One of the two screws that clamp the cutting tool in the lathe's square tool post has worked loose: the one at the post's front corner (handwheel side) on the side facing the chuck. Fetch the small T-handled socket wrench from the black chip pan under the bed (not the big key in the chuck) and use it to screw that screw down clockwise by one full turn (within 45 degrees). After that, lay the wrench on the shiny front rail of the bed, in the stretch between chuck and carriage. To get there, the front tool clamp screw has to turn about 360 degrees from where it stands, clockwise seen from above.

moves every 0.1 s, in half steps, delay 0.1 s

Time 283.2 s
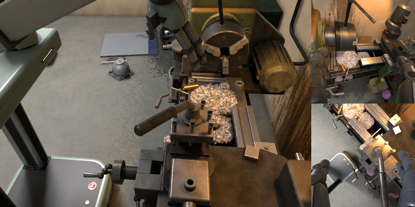C542 R507579384516594531571511430126t500425646i512574647m488574647e475533370 L488595524576542451459473413126t500575645i512426647m488426647e423575537

R500498500 L500498500
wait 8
R499498498 L500500497t500499500i500501500m500501500
R489496495497504500500 L505512497498502497500t500488500i500512500m500512500
R477494494494510499500 L510528493495502493500i500512500m500512500
R460490492490518497500 L516548488493504490500t500489500i500511500m500511500
R447484491487524495500 L520564483492504486500t500493499i500511499m500511499
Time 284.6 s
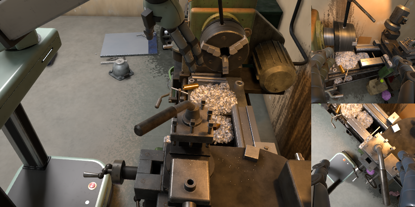C542 R503578383518594527567509426126t500425646i512574647m488574647e470532371 L489600522577538449457472414108t500563646i512438647m488438647e424580537

R434482486483530493500 L526582477491504480500t500494500i500511500m500511500
R424482482481536491500 L530596474490500472500t500494500i500511500m500511500
R419482479482538488500 L533606470491496470500t500494500i500512499m500512499
R418482477482538488500 L531608468494490467500t500493500i500512495m500512495
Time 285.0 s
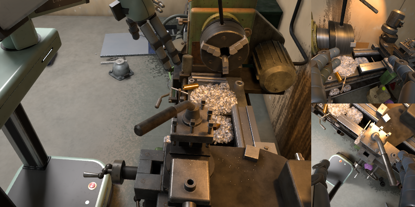C542 R490575380528595512550496413126t500425646i512574647m488574647e452530377 L495616518581522446451474416088t500556646i512451647m488451647e426600535

R419484476484538487500 L528604470500484468500t500492500i500512491m500512491
R419488476485538486500 L528596473505478469500t500491500i500513485m500513485
R421490475486538483500 L527584479510474473500t500491497i500511488m500511488
R421490475486538483500 L523570481516472477500t500491493i500511493m500511493
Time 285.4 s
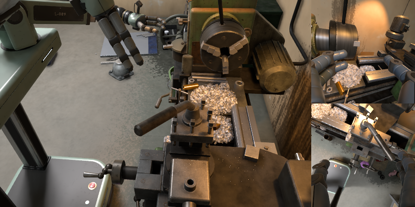C542 R476573375538592495526484405126t500425646i512574647m488574647e433532382 L500634513590506456458485411061t500546645i512468633m488468633e426621526

R429490476488534484500 L520552486517474483500t500491490i500503498m500503498
R439494479491530487500 L518538490515478487500t500487486i500506499m500506499
R454496483493522490500 L514524492513484491500t500489490
R469496487495516493500 L511514495511488495500t500491494
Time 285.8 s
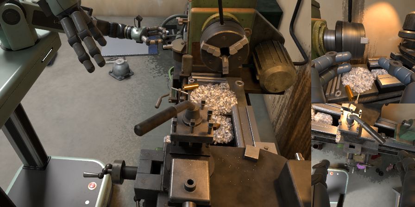C542 R464572371544588481506476403126t500425646i512574647m488574647e419535386 L504642512595500470470497405040t500531631i512475630m488475630e426630519

R483498493 L505506497t500494498
R493498497499504498500 Lt500504504i500502500m500502500
Lt500497500i500500501m500500501
hold
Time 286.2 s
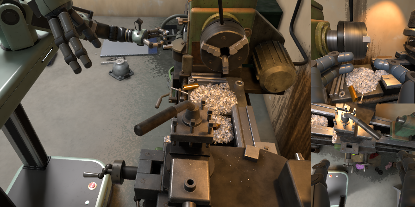C542 R462571370545587478501475403126t500425646i512574647m488574647e416535387 L504643511596500473473500404036t500530632i512477630m488477630e426631517

Li500499500m500499500
Lt500498499
hold
L502496499
hold
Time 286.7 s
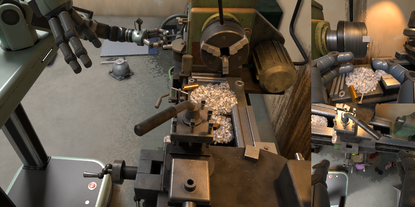C542 R462571370545587478502475403126t500425646i512574647m488574647e416535387 L504643511596500473473500404032t500525630i512476630m488476630e426631517

hold
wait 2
R499504498 L500502500
R499510498e500512500 L500508500e500510500
R502520499e500520500 L500518500e500520500
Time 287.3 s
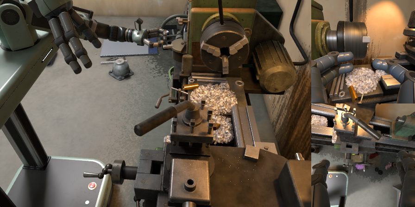C542 R462572370545587478502475403126t500425646i512574647m488574647e416536387 L504643511596500473473500404032t500525630i512476630m488476630e427631517

R502528499e500528500 L500528500e500530500
R502534499e500536500 L502536499e500538500
R500542500e500544500 L502542499e500546500
R500550500e500552500 L500550500e500552500
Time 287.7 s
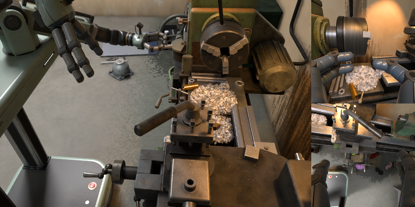C542 R462579370545587478502475403126t500425646i512574647m488574647e416542386 L505650511596500473473500404032t500525630i512476630m488476630e427638517

R500558500e498560501 L500558500e500558500
R500566500e498566501 L500566500e500566500
R500566500e498566501 L500566500e502566499
R502562499e498562501 L500562500e500562500
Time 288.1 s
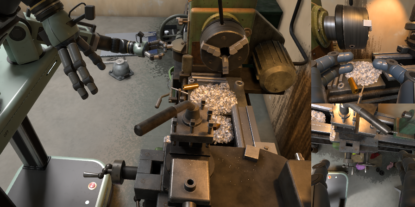C542 R462590370545587478502475403126t500425646i512574647m488574647e416554387 L504661511596500473473500404032t500525630i512476630m488476630e427649517

R502556499e500556500 L500554500e500556500
R500552500e500554500 L500550500e500552500
R500550500e500552500 L502550499e500552500
R500554500e500556500 L502556499e500556500
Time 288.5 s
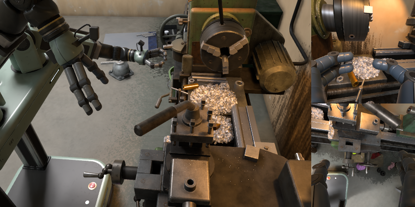C542 R462600370545587478502475403126t500425646i512574647m488574647e416564387 L504671511596500473473500404032t500525630i512476630m488476630e427659517

R502556499e500556500 L500556500e500558500
R500554500e500554500 L500552500e500554500
R499548498e500550500 L500546500e500548500
R499548498e500550500 L500548500e500550500
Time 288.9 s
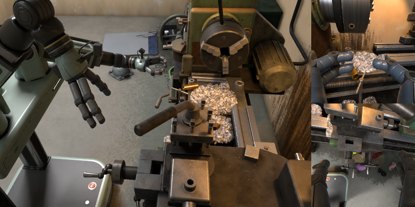C542 R462610370545587478502475403126t500425646i512574647m488574647e416574387 L505681511596500473473500404032t500525630i512476630m488476630e427669517

R502552499e500552500 L500552500e500554500
R502554499e500554500 L500554500e500556500
R500554500e500556500 L500554500e500556500
R500554500e498554501 L500554500e500556500
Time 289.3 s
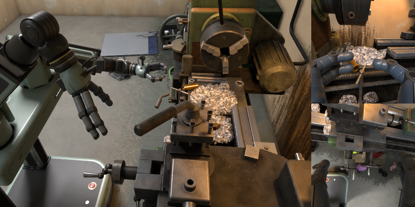C542 R462620370545587478502475403126t500425646i512574647m488574647e416584386 L504691511596500473473500404032t500525630i512476630m488476630e427679517

R500552500e500554500 L502554499e500554500
R500550500e500550500 L502548499e500552500
R500546500e500546500 L502544499e502548499
R500546500e500548500 L500544500e499548498
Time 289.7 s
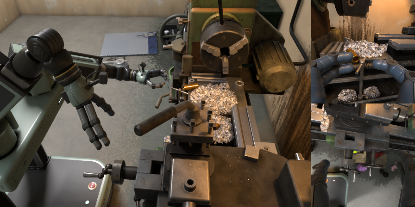C542 R462629370545587478502475403126t500425646i512574647m488574647e416593387 L505700511596500473473500404032t500525630i512476630m488476630e427688517

R502548499e500550500 L500550500e499552498
R502552499e500554500 L500552500e500554500
R500554500e500556500 L500556500e500556500
R500556500e498556501 L500554500e500556500
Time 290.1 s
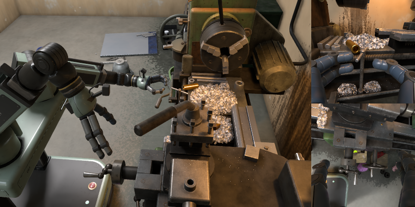C542 R462639370545587478502475403126t500425646i512574647m488574647e416602387 L505710511596500473473500404032t500525630i512476630m488476630e427697517

R500554500e500554500 L500554500e500556500
R500548500e500548500 L500546500e500550500
R500546500e500548500 L500546500e499548498
R500544500e500546500 L500544500e499548498
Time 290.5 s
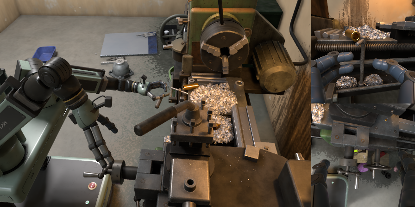C542 R462648370545587478502475403126t500425646i512574647m488574647e416612387 L505719511596500473473500404032t500525630i512476630m488476630e427707517

R502540499e502544499 L500542500e499544498
R502532499e502536499 L500532500e496536498
R500524497 L499524498
R499514498e500516500 L499514498e499516498
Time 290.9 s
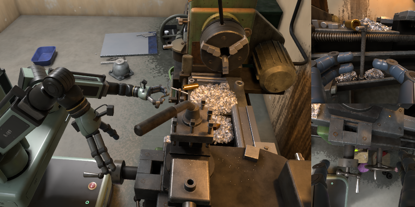C542 R462655370545587478502475403126t500425646i512574647m488574647e416618386 L504726511596500473473500404032t500525630i512476630m488476630e427714517

R500508500
L502504499
hold
hold
hold
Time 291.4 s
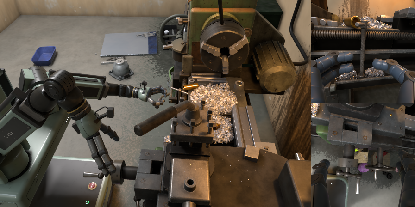C542 R462656370545587478502475403126t500425646i512574647m488574647e416619387 L505727511596500473473500404032t500525630i512476630m488476630e427715517

L512500496500496500500
L528500490500494500500t500495498i500504499m500504499
L545502483500490500500t500497500i500504500m500504500
L555502481500488500500t500494497i500505498m500505498
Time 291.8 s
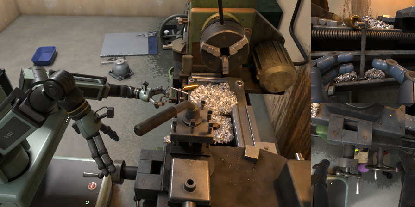C542 R462656370545587478502475403126t500425646i512574647m488574647e416619387 L509727510597500476476500403027t500522629i512478630m488478630e430715515

L556502482t500500501i500501501m500501501
L550500487t500495498i500505498m500505498
L540498491t500503501i500499501m500499501
L531498493t500501501
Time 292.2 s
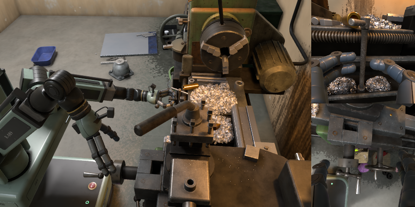C542 R462656370545587478502475403126t500425646i512574647m488574647e416620387 L518727507598500479479500402020t500519628i512482629m488482629e438716512

L527498493
L523500494
L515500497
hold
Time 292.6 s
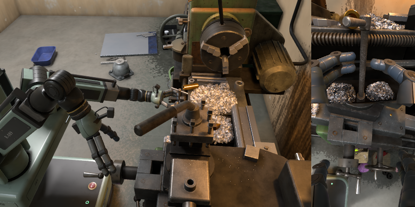C542 R462656370545587478502475403126t500425646i512574647m488574647e416620387 L522727506598500479479500402025t500521629i512479630m488479630e442716511

hold
L500498500
hold
Lt500495500i500505500m500505500
hold
Lt500495500
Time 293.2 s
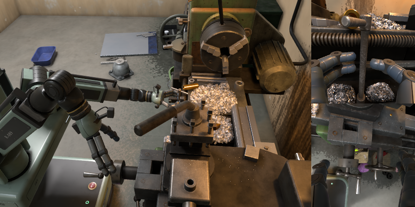C542 R462656370545587478502475403126t500425646i512574647m488574647e416620387 L522727506598500479479500402019t500518629i512482630m488482630e442716511

Lt500497500i500505500m500505500
Lt500498500i500505500m500505500
Lt500498500i500505500m500505500
Lt500497500i500505500m500505500
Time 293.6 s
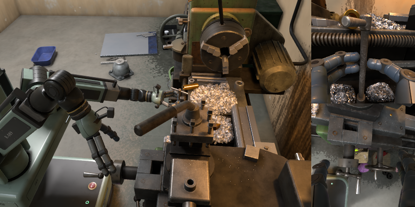C542 R462656370545587478502475403126t500425646i512574647m488574647e416620387 L522727506598500479479500402010t500515629i512488630m488488630e442716511

Lt500496500i500505500m500505500
Lt500501500i500505500m500501500
Lt500496496i500504497m500504497
Lt500490492i500508494m500508494
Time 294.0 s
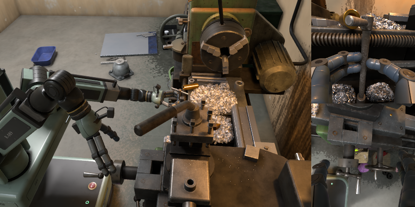C542 R462656370545587478502475403126t500425646i512574647m488574647e416620387 L522727506598500479479500402007t500515630i512491631m488490631e442716511

Lt500485490i500510493m500510493
Lt500486492m500510495
Lt500485491i500511493m500512494
Lt500485490i500512493
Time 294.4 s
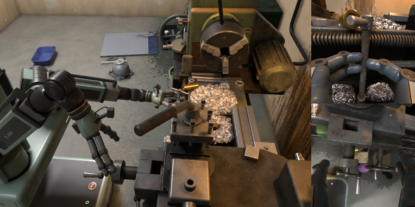C542 R462656370545587478502475403126t500425646i512574647m488574647e416620387 L522727506598500479479500402006t500513629i512491630m488490630e442716511

hold
hold
R500496500 L502496499
R500490500e500492500 L502490499e500494500
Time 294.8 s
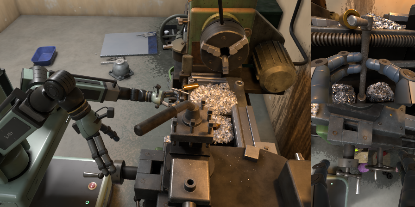C542 R462656370545587478502475403126t500425646i512574647m488574647e416619387 L522727506598500479479500402006t500513630i512491630m488491630e442716511

R500480500e500482500 L500480500e499482498
R499470498e500470500 L500468500e500472500
R499458498e500460500 L500456500e500460500
R499450498e500452500 L500448500e499452498
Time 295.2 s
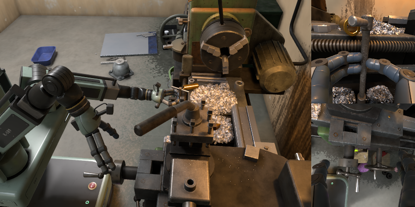C542 R462651370545587478502475403126t500425646i512574647m488574647e416615386 L523722506598500479479500402006t500513630i512491630m488491630e442711511

R500442500e502444499 L500438500e499444498
R500438500e500440500 L500436500e499440498
R500440500e500442500 L500440500e499444498
R500448500e500450500 L500448500e497450500
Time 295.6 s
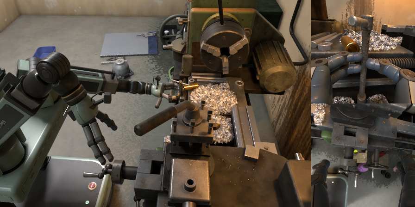C542 R462640370545587478502475403126t500425646i512574647m488574647e416604386 L523712506598500479479500402006t500513630i512491630m488491630e442701511

R500452500e500452500 L500450500e499452498
R500452500e500452500 L500450500e500452500
R500448500e500450500 L500446500e499450498
R500450500e500452500 L500448500e499452498
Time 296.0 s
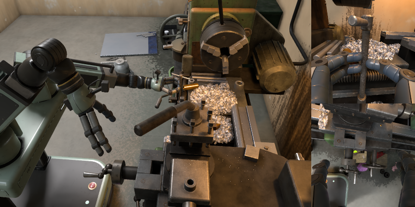C542 R462631370545587478502475403126t500425646i512574647m488574647e416595387 L523703506598500479479500402006t500513630i512491630m488491630e442692511

R499458498e500460500 L500458500e499460498
R499460498e500460500 L499460498e499460498
R500454500e500456500 L499454498e499456498
R500454500e500456500 L500454500e499456498
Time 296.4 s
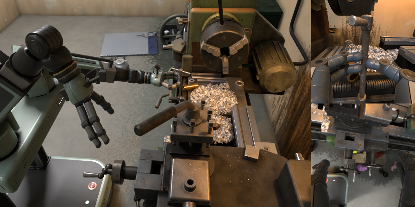C542 R462623370545587478502475403126t500425646i512574647m488574647e416587386 L523695506598500479479500402006t500513630i512491630m488491630e441684511

R500456500e500458500 L500454500e500456500
R500460500e500460500 L500458500e500460500
R502456499e500456500 L500452500e500456500
R502458499e500458500 L500456500e500458500
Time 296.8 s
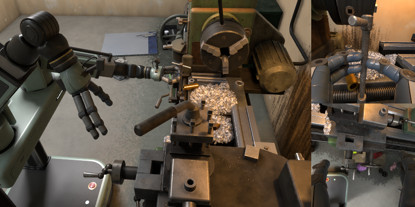C542 R462616370545587478502475403126t500425646i512574647m488574647e417580387 L523687506598500479479500402006t500513630i512491630m488491630e442676511

R499458498e500458500 L500456500e500460500
R499454498e499456498 L500454500t500484488e499456498
R499452498e500454500 L500452500e500454500
R500454500e500454500 L499452498e499456498
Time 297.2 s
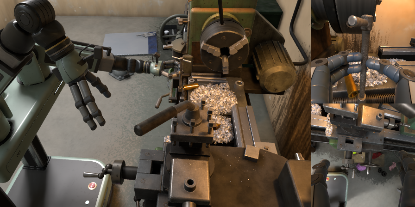C542 R462607370545587478502475403126t500425646i512574647m488574647e416571386 L523679506598500479479500402006t500513630i512491630m488491630e442668511

R500454500e500454500 L499452498e499454498
R500450500e500452500 L500450500e500452500
R500452500e500454500 L500452500e500454500
R500458500e500460500 L500458500e500458497
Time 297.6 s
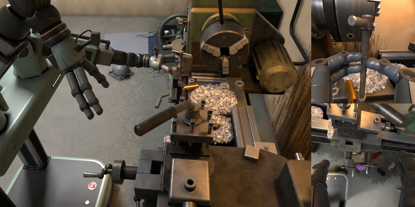C542 R462599370545587478502475403126t500425646i512574647m488574647e417563386 L523671506598500479479500402006t500513630i512491630m488491630e442660511

R500460500e500460500 L500458500e500460500
R500462500e498462501 L500462500e502460499
R499470498e497470500 L500468500e500468500
R499480498 L500480500
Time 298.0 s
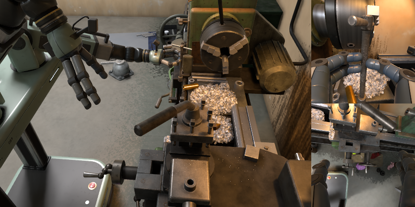C542 R462593370545587478502475403126t500425646i512574647m488574647e416556387 L522664506598500479479500402006t500513630i512491630m488491630e442653511

hold
hold
hold
hold
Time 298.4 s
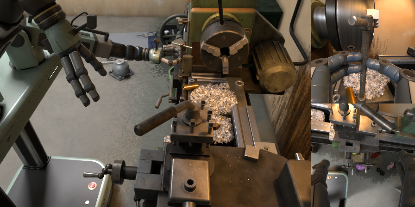C542 R462592370545587478502475403126t500425646i512574647m488574647e416555386 L523663507598500479479500402006t500513630i512491630m488491630e442652511

hold
R506492498 L497488485500498503500
R511488495499500498500 L494480467502498506500
R519480492 L491466445504498512500
R524474488499500496500 L491458428506496515500
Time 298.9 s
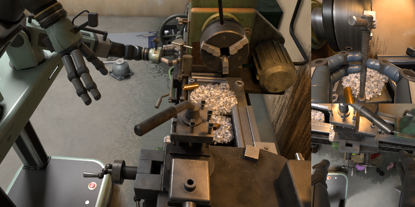C542 R464590370545586478501475403126t500425646i512574647m488574647e418554386 L522661502598504480480500402006t500513630i512491630m488491630e440648507

R530466486 L507450412507494517500
R535462483499500496500 L523446401508492514500
R539456480497500495500 L532440397508492511500
R543452477497500495500 L532436399507492507500
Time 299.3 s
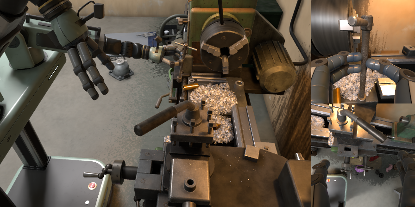C542 R470583367548585477501474403126t500425646i512574647m488574647e423548384 L525652485598514485485503401005t500513630i512491630m488491630e441636491

R535460483 L522444423505492504500
R525470487499500496500 L512456448503494500500
R519478492 L505468465502496499500m500511494
R515482494 L503472469502496499500
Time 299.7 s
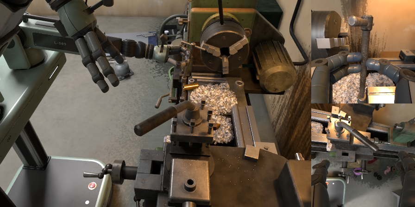C542 R475577364550584477500473404126t500425646i512574647m488574647e427543382 L528644473598516490489505401005t500513630i512491630m488491630e443629480

R514482492499500498500 L504474468
R514482492 L504474468501498502500
R521474488498500497500 L503460456502494499500
R533460481497500495500 L501436436501490494500
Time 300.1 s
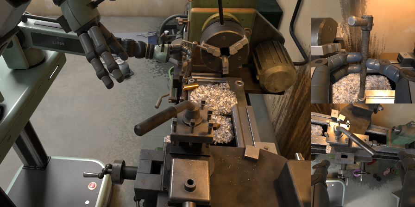C542 R478574363550583476500472404126t500425646i512574647m488574647e430540381 L529639467598516492491506401005t500513630i512491630m488491630e444625474

R542450476498500494500 L495416420500488493500
R545446473498500494500 L487404416498486490500
R542448476498500494500 L479402417495484489500
R537454479497500495500 L471402420494484487500
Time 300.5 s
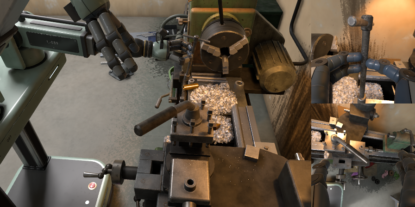C542 R486565358553581475499471404126t500425646i512574647m488574647e436533377 L527623453599511501500505400005t500513630i512491630m488491630e442615459

R530460484497500495500 L461402424492484486500
R526466484 L453404430491482484500
R521472488498500497500 L444406434488480484500
R515478490 L435410438486480483500
